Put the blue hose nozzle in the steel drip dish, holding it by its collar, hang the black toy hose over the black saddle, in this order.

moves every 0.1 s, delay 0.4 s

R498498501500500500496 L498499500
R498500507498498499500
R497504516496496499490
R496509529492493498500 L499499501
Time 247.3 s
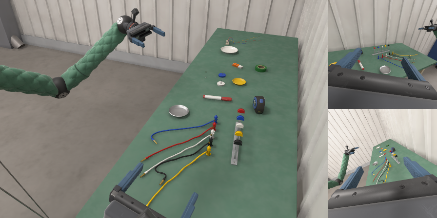C536 R505605333544507590588519456110e394683245 L491609531567507426426517435110e357684553

R494514540489490498493
R494516547487488497500
R494517549486487497492 L498498501
R493518548485486496500 L498498501
R493518547485486497494
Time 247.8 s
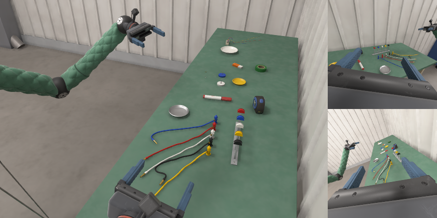C536 R504608342537513592591514461093e396681245 L491609531567507426426517434110e357684553

R493516543486487497500
R494513537488489497500e534460499
R494512534489489497493e535468506
R495511532489490498500e538498524
R495512533489490498500e542526544
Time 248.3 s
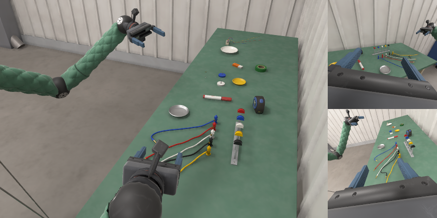C536 R502618366516535592598502482079e411664241 L491609531567507426426517435110e357684553

R496513537488489497493e544525549
R495514540487487497500e545512547
R494515543486487496494
R494516543485487496500
R494516544485486496492 L498498500
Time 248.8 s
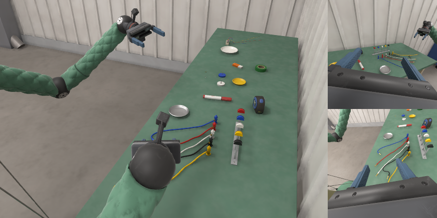C536 R499626384501553585600496501065e429657248 L491609531567507426426517435110e357684553

R495516544485486497500
R496517544485487497493
R495517545485487497500 L498498500
R495518544486487496493
R495521545487487496500
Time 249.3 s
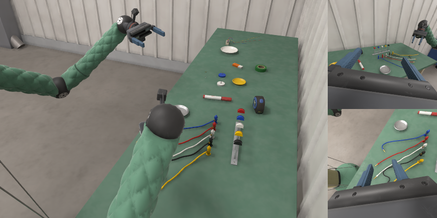C536 R497635406487573567596493527051e450659272 L491609531567507426426517434110e357684553

R494526543488488497497
R493532537490491498500
R493532527493495498500e508501525
R494528515497497499500e504497509
R496518506e501499501
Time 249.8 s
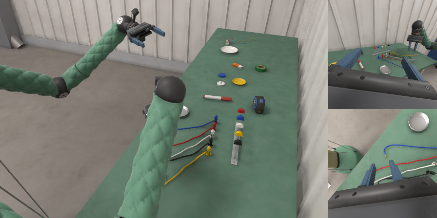C536 R495646430478588542586497551034e467658300 L491609531567507426426517434110e357684553

R498508501
hold
hold
hold
hold
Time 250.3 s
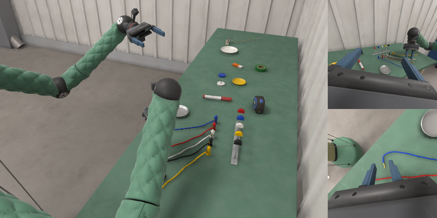C536 R492660440477592533582500557034e471657310 L490609531567507426426517434110e357684553

L499498499
R499497498
R499497498
R499497498
hold
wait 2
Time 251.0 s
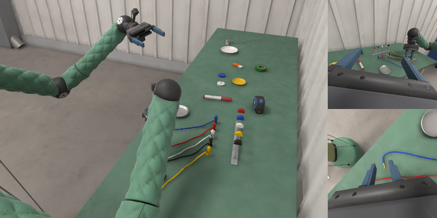C536 R492660440477592533582500557034e471657310 L491609531567507426426517435110e357684553

R497509502500499499496
R496519504500498499491
R495530506500497500500
R495533506500497500500
R495530505
R497520502
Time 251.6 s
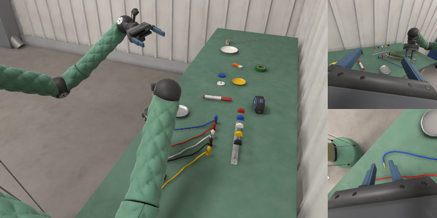C536 R492661440477592533582500557034e471658310 L491609531567507426426517435110e357684553

R498510500
R499503500
hold
R499499500500500500475
L500499499
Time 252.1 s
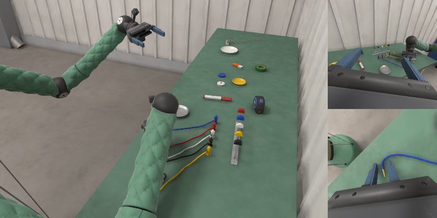C536 R490676443476592532580500560025e468664310 L491609531567507426426517434110e357684553

hold
hold
hold
hold
hold
hold
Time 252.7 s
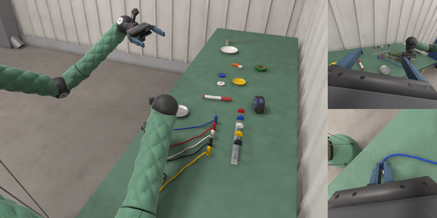C536 R490677443476592532580500560006e468664310 L491609531567507426426517434110e357684553

R501489499
R502478500
R505467503501505500500
R506465507500511500500
R507469509500515500500
R507476509500518500500
R507479509501520500500
R507479509501520500500
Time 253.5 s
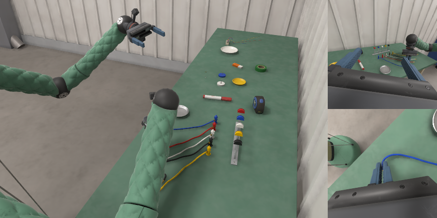C536 R491670443477592533581500558006e469661312 L491609531567507426426517434110e357684553

R507480509500520500500
R507480509500520500500
R507479509500520499500e505497516
R507480509500519499500
R507480508500519500500
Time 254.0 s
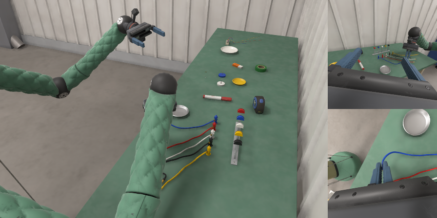C536 R495657449488591539596500530006e472657316 L491609531567507426426517434110e357684553

R508480507500520500500
R508480508500520500500
R508480509500520500500
R508481509500519499500
R508482509501520499500
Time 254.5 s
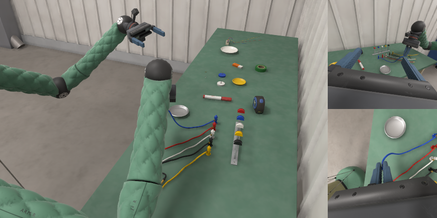C536 R499647454502592540600500495006e475654322 L491609531567507426426517434110e357684553

R508485510501520500500
R509487510500519500500
R510490512500519500500
R511492513500520500500e506488521
R511494512500520499500e508479516
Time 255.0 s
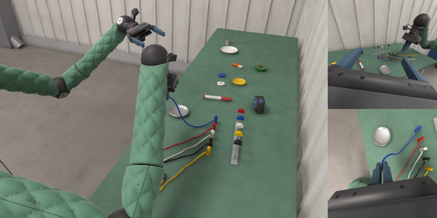C536 R504638459516591537592500460006e478649330 L491609531567507426426517434110e357684553

R511494512500520499500
R510494511500519500500e505486520
R510494512500520500500e506480519
R509495511500519500500e507474516
R509495511500520500500e507470516
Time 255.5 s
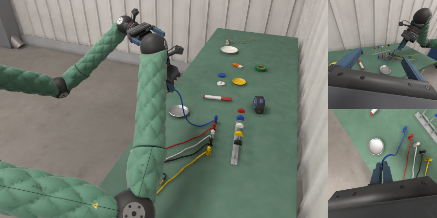C536 R510634466528592529572500430006e482642339 L491610532567507426426517434110e357684553

R509494511501519500500e505474518
R510493511501520499500e505470520
R509495511500519500500e504472521
R509495511500520500500e503470522
R509494511500519500500e502466521
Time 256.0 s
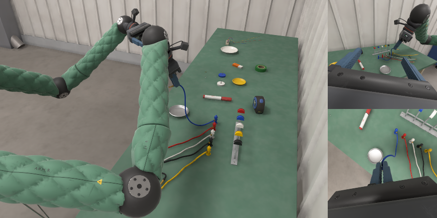C536 R515632472536592517543500410006e485630347 L491610531567507426426517434110e357684553

R509494511500519500500e501468526
R509495512500520500500e499471527
R508497512501520500500e498477529
R506502511501520499500e497477527 Le504499497
R504514508500520500500e496491526
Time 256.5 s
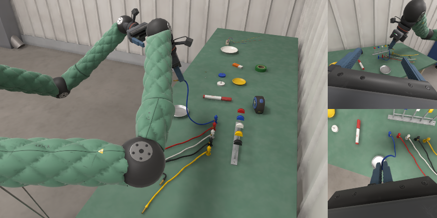C536 R520630479540592504509500400006e487613355 L491609532567507426426517434110e357684553

R501526507500519500500e496497525 Le504500498
R497540504500517500500e497505521
R494547501500515500500e498514517
R491554498501513500500
R491551498501511500500
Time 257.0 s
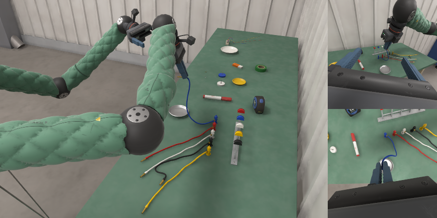C536 R524632485539592489473500404006e486600367 L491609531567507426426517434110e358684553

R492544498500509500500
R492535498500507500500
R495523499500505500500
R497511499500503500500
hold
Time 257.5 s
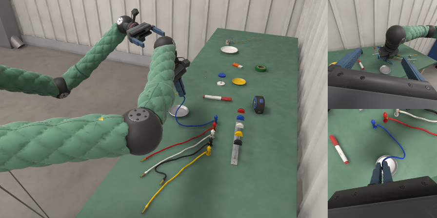C536 R522657486535592480449501414006e485607371 L491609531567507426426517434110e357684553

R499498498
hold
R500500498
R500506499
R499513498
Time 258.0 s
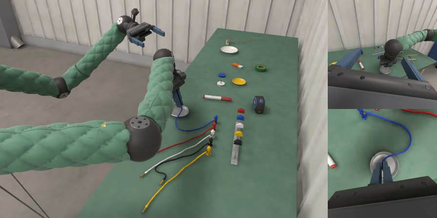C536 R520668486533592477442500419006e484614373 L491609532567507426426517434110e357684553

R499516498
R500515498500500500516
R500508499
R499502499
hold
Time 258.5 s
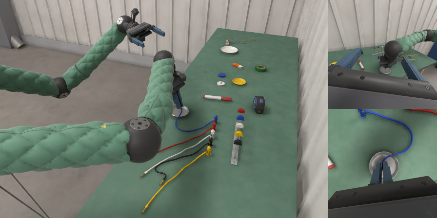C536 R520671486533592477442500419006e484615373 L491609531567507426426517434110e357684553

hold
hold
hold
hold
hold
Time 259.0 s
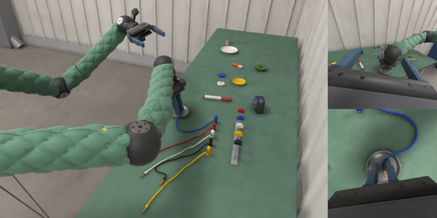C536 R520676486533592477442500419022e484618373 L491609531567507426426517434110e357684553

hold
R499496499
R498488499
R497478499
R495467497500501500500
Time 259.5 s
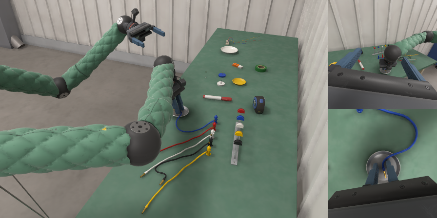C536 R520676486533592477442500419022e484618373 L491609531567507426426517434110e357684553

R493463492500502500504
R490465477499504499500e503468488
R487471462498505498507e505450476 Le503499497
R485475450498507498500e503443467
R484481446497507499500e501458467
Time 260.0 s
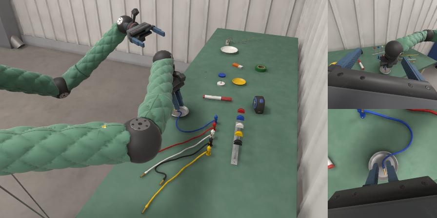C536 R519668486533591477442500419022e485614373 L491609531567507426426517434110e357684553

R485482446497508498500e499461466
R483487445497508498504e497464466
R481494444497508498500e496476465 L499500498
R482498444497508499500e495479467
R482502443497509499500e495483466
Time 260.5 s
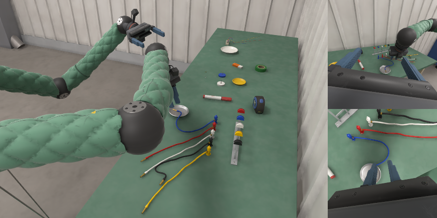C536 R513654467534590471434500424029e486591357 L490610531567507426426517434110e357685553

R481506443497509498500e496495465
R481512443497508498500e496505465
R482514445497508498500
R482515449497508498500
R483515454497507498500
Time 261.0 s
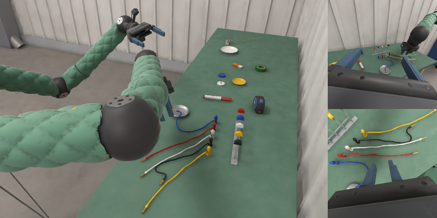C536 R504651439533587462425500434033e484575336 L491609531567507426426517435110e357684553

R487512464497505499500
R491507474498504499500
R495503487
hold
hold
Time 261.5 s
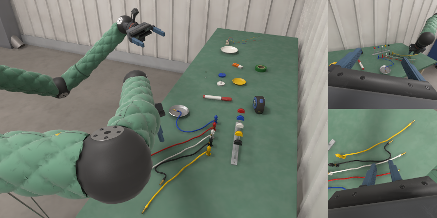C536 R496658412531583454416500445033e481577316 L491609531567507426426517434110e357684553

hold
hold
hold
R499499500
R499499501
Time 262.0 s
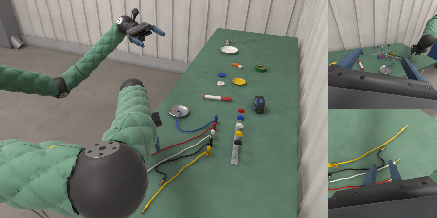C536 R493661406530582451415500448033e480579311 L491609531567507426426517435110e357684553

hold
hold
hold
R501508495500500500487
R503517491
R505527488500499500500e502513498
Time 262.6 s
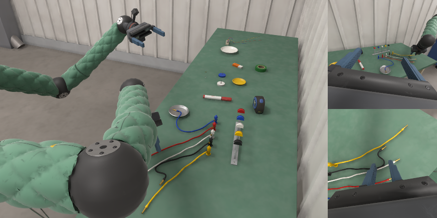C536 R493661406530582451415500448033e481579312 L491609531567507426426517434110e357684553

R506531488
R504526491500499500500
R502520493
R500509497
hold
